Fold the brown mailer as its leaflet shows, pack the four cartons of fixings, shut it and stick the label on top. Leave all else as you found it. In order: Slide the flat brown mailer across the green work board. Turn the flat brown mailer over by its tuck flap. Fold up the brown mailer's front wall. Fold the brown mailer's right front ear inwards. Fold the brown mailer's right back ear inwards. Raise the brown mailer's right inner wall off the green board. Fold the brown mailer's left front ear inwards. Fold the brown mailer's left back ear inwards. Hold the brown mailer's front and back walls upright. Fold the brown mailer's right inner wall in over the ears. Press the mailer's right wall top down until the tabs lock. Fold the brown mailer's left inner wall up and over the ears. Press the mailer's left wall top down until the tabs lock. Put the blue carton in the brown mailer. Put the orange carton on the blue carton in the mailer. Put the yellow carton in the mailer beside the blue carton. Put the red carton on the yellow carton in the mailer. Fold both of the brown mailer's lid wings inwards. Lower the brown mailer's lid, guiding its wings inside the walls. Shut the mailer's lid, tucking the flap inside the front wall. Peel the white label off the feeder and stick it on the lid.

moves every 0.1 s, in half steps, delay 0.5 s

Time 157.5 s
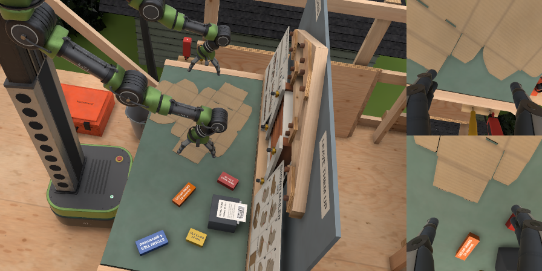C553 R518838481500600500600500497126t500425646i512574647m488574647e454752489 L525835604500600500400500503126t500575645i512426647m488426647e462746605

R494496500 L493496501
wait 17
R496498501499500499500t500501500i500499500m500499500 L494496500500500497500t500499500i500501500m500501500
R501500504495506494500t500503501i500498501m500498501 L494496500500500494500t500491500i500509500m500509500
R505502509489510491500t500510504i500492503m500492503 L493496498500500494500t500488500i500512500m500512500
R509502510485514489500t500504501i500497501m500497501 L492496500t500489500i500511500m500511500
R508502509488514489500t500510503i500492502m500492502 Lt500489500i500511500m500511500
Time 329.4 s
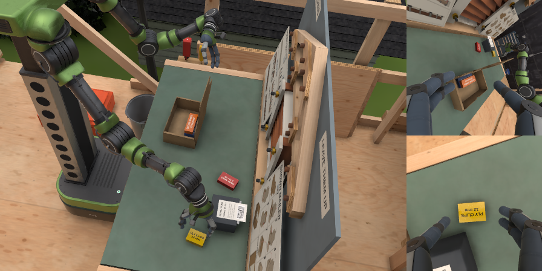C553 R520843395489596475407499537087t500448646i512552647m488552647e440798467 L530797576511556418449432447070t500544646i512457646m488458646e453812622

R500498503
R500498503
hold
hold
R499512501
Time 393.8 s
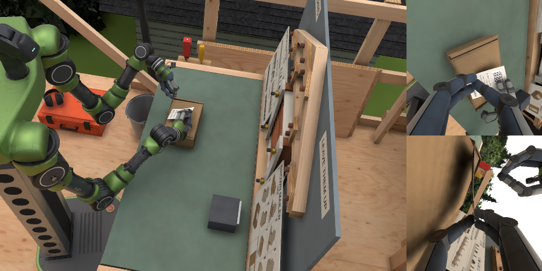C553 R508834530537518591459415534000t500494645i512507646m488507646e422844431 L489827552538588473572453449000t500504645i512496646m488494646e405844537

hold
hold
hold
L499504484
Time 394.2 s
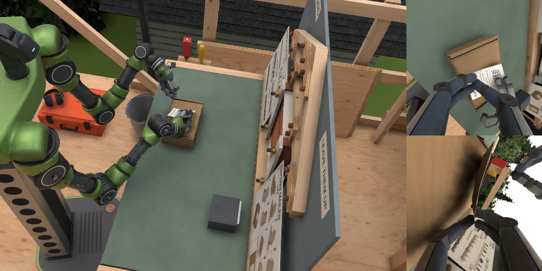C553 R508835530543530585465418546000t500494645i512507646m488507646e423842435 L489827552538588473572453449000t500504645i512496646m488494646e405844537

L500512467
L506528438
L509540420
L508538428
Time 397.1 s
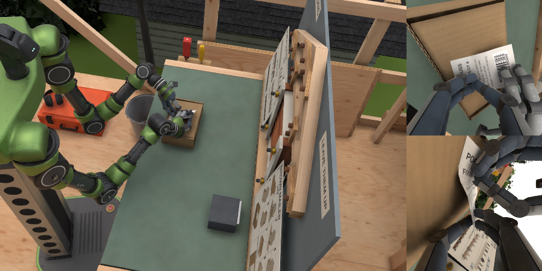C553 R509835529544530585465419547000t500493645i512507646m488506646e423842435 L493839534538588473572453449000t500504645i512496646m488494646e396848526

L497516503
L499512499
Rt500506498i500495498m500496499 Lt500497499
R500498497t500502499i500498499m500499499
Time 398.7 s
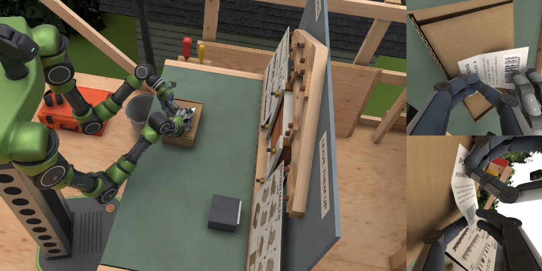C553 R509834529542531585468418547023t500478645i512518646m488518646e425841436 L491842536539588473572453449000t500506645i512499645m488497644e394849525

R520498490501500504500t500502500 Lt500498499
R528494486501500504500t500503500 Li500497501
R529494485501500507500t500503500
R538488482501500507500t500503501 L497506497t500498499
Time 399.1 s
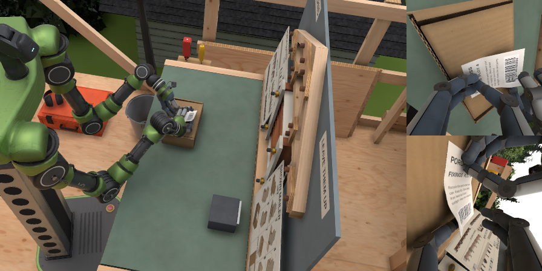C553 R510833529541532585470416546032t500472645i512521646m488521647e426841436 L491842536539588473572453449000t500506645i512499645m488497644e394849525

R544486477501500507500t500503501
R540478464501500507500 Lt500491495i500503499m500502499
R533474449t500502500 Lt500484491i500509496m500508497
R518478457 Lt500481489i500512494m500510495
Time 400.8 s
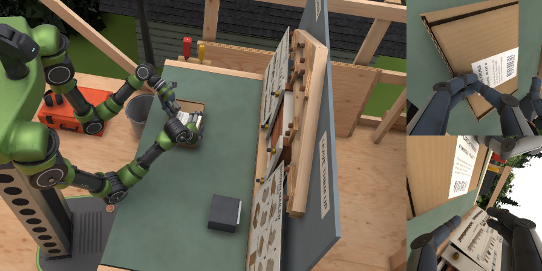C553 R520828512533536587464420547059t500461646i512537647m488537647e433839432 L492841536533592478578460451000t500507643i512494645m488493645e398848526

R457478389453462454500 L516506491514484525500i500501500
R468484419462472467500 L506512495i500501500
R480490454478484482500 L499516499
L497520500t500499500m500501500
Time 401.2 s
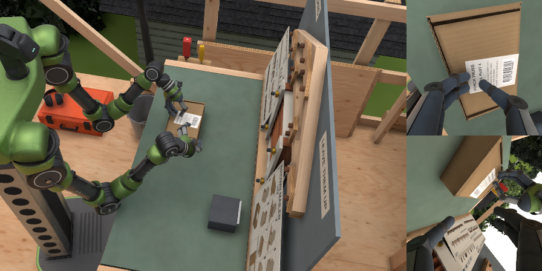C553 R510823486519553583422457546070t500456646i512543647m488543647e428844423 L497838534511599494591487460015t500517645i512484647m488485647e412844527

R496498496497498497500 L499520501
L500520500
R500500500 L500520500
Li500501500
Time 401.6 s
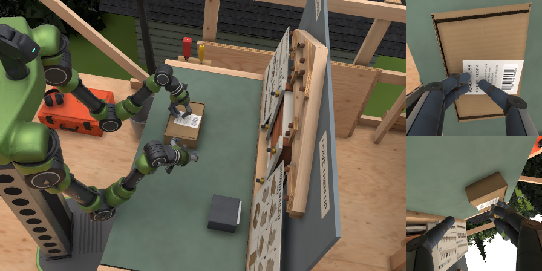C553 R505821472518565573410481539070t500456646i512543647m488543647e424845418 L498840533503600499594497465014t500516645i512485647m488485647e417842526

Lt500498500i500502500m500502500
Lt500495498i500504499m500504499
Lt500491497i500507498m500507498
Li500508498m500508498
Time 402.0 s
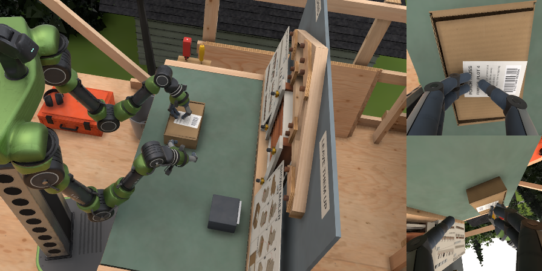C553 R504821472518566573409483538070t500456646i512543647m488543647e424845418 L498841533504600500594496465013t500516645i512486646m488486646e416842525

Lt500493497
Lt500497499
Lt500500501i500500501m500500501
R500500500 Lt500509504i500493503m500493503
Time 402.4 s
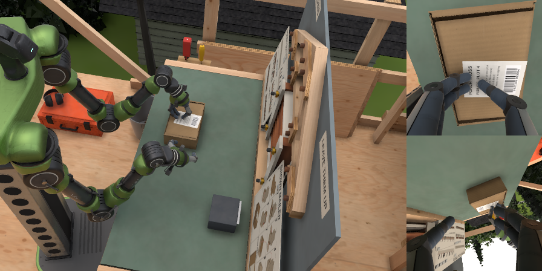C553 R504821472518566573409483538070t500456646i512543647m488543647e424845418 L498841533504600499594496465008t500512644i512487645m488487645e416842525

R501500501 Li500491504m500492504
Lt500511504i500490504m500490504
L499514499t500512504i500490504m500490504
Lt500512504i500490504m500490504
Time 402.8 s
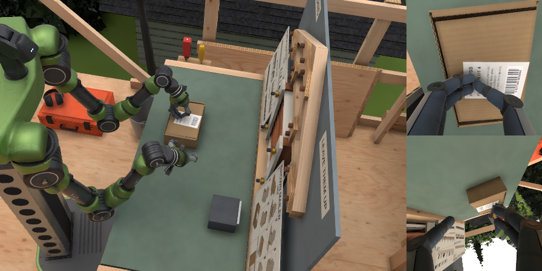C553 R504821472518566573409483538070t500456646i512543647m488543647e424845418 L498841533503600499594497465000t500506642i512492644m488492644e416842525

Lt500512505i500490505m500490505
Lt500512505i500489505m500489505
L497512500t500512505i500489505m500489505
R500500500 L497506500t500512504i500489504m500489504
L497498500i500489503m500489503
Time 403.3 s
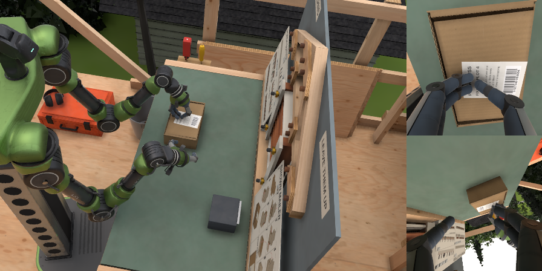C553 R505821472518566573409483538070t500456646i512543647m488543647e424845418 L498841533504600499594496465004t500510643i512490645m488490644e416842525

L497492500
L501486499
L509480495t500502500i500497500m500499500
L522478491t500494498i500506498m500506498
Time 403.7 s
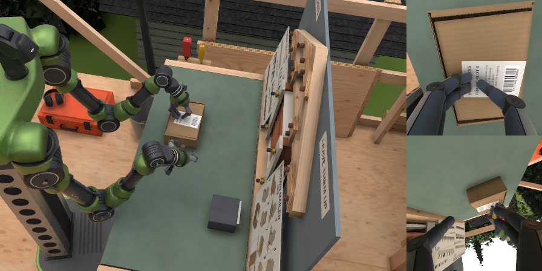C553 R504821472518566573409483538070t500456646i512543647m488543647e424845418 L498841533504600499594496465011t500515646i512487647m488487647e416842525

L533484489t500492498i500508498m500508498
L537496488t500492498m500507498
L535508491i500504499
L523516493i500502499
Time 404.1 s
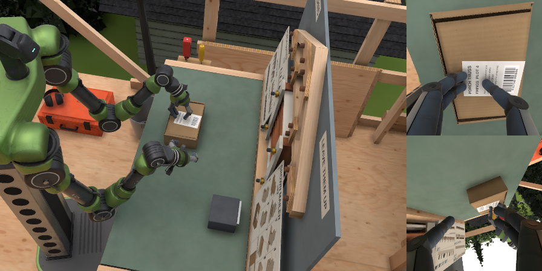C553 R505821472518566573409483538070t500456646i512543647m488543647e425845418 L499839533503600499594497465029t500524648i512478649m488478649e418841526

L512522495
L503524497
L499524499
L497520500
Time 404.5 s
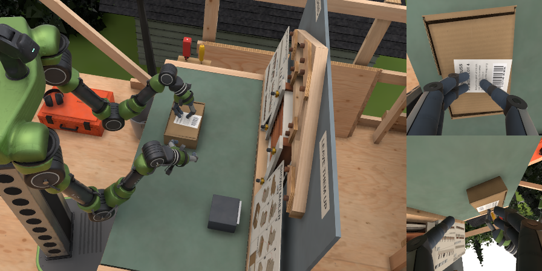C553 R505821472518566573409483538070t500456646i512543647m488543647e424845418 L505838531503600499594497465014t500516646i512485647m488485647e423839525

L497520500
hold
hold
L497516500
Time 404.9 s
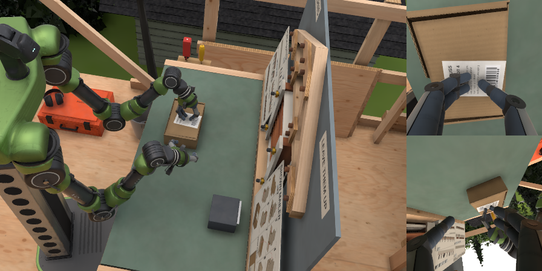C553 R504821472518566573409483538070t500456646i512543647m488543647e424845418 L507840531504600499594496465012t500515646i512486647m488486647e422839525

L497508500
L497498500
L497490500m500501501
L501482499t500501500
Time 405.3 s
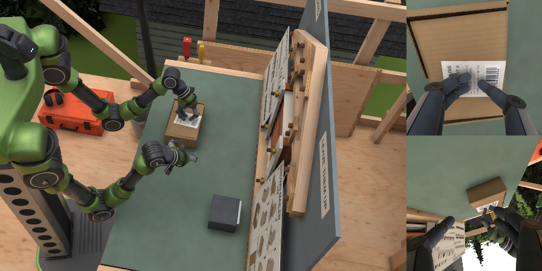C553 R504821472518566573409483538070t500456646i512543647m488543647e424845418 L507840531504600499594496465012t500515645i512486646m488485646e422839525

L510476496m500501500
L522478491
L535486488m500500499
L542496487
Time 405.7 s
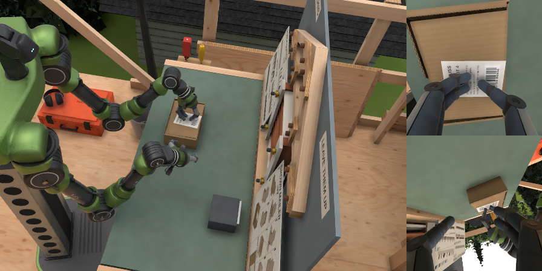C553 R505821472518566573409482538070t500456646i512543647m488543647e424845418 L507840531503600499594497465012t500515646i512486646m488486647e423839525

L537506488
L526516493
L512522495t500499500
L501524499
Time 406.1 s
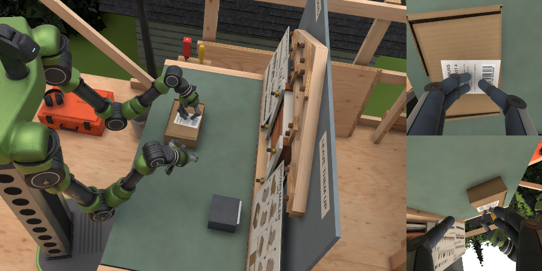C553 R505821472518566573409483538070t500456646i512543647m488543647e424845418 L510837529503600499594497465013t500516645i512486646m488487647e427837525

L499522499
L497520500
hold
hold
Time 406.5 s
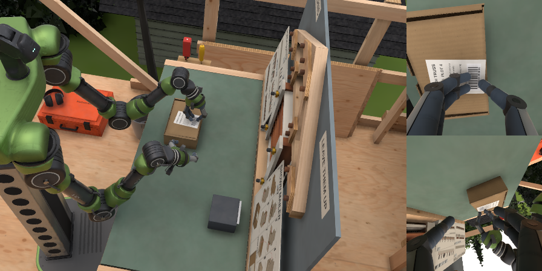C553 R505821472518566573409483538070t500456646i512543647m488543647e424845418 L516839528503600499594497465013t500516645i512486646m488486646e429836524

Lt500500501
Li500501501m500500501
hold
Lt500501501m500500501
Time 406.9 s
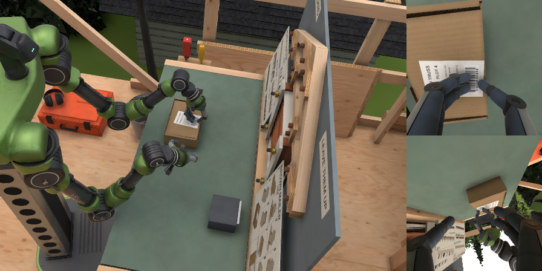C553 R504821472518566573409483538070t500456646i512543647m488543647e424845418 L516840528504600499594496465012t500515645i512486646m488486646e428836524

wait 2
L499512501m500499501
L499502501
L499492501i500501501
L497480500m500499501
L497464500
L494454503t500503500i500497500m500497500
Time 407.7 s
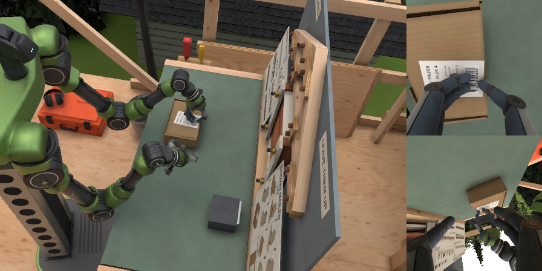C553 R504821472518566573409483538070t500456646i512543647m488543647e424845418 L516840528504600499594496465012t500515645i512486647m488486646e429836524

L489460523499502496500t500511499i500488499m500489499
L481468554497506494500t500519499i500480499m500481499
L470470602496512487500t500524499i500475499m500476499
L458466642495516483500t500518500i500481500
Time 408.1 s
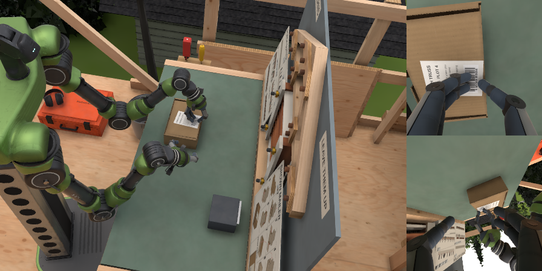C553 R505821472518566573409483538070t500456646i512543647m488543647e425845418 L516836528503600499594497465013t500515646i512486647m488485647e430835525

L450462666494518478500m500489500
L445458673494520478500
L445458673496520477500
L448460667494520478500
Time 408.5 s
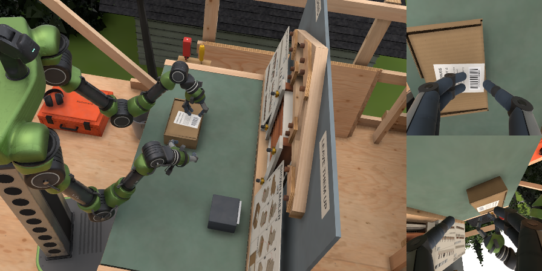C553 R505821472518566573409483538070t500456646i512543647m488543647e424845418 L514831536507600498592493462045t500532645i512470647m488470647e431834529

L457466638497516481500
L468474602496512487500
L481484557499506493500
hold
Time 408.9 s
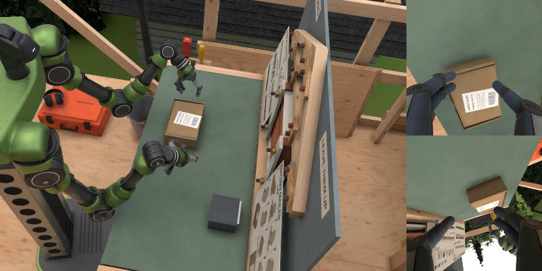C553 R505821472518566573409483538070t500456646i512543647m488543647e424845418 L506824565519598493585480452066t500542646i512459647m488459647e426833545

hold
hold
hold
hold
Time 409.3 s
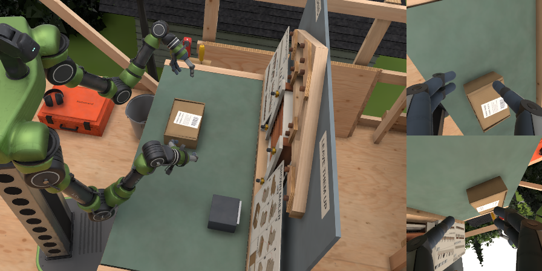C553 R505821472518566573409483538070t500456646i512543647m488543647e424845418 L500820586527595488579471446066t500542646i512459647m488459647e423829558

hold
hold
L499498496
hold
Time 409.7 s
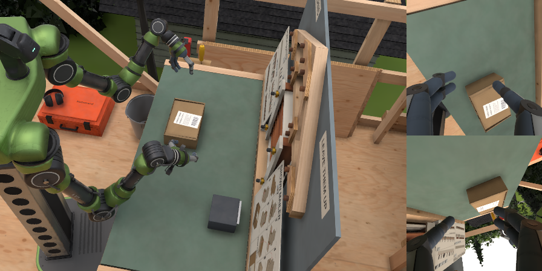C553 R505821472518566573409483538070t500456646i512543647m488543647e424845418 L500820587528595489579471446066t500542646i512459647m488459647e423828558

hold
hold
hold
hold
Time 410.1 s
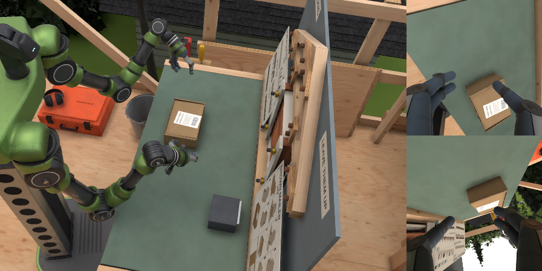C553 R505821472518566573409483538070t500456646i512543647m488543647e424845418 L500820587528595489579471446066t500542646i512459647m488459647e423828558

hold
hold
hold
hold
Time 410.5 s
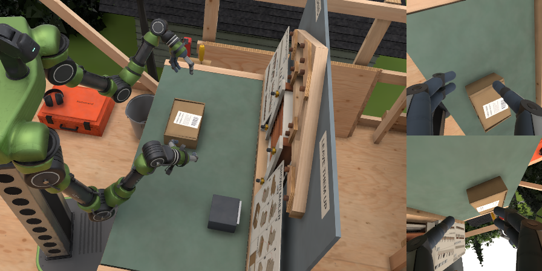C553 R505821472518566573409483538070t500456646i512543647m488543647e424845418 L500820586528595489579471446066t500542646i512459647m488459647e423828558

done
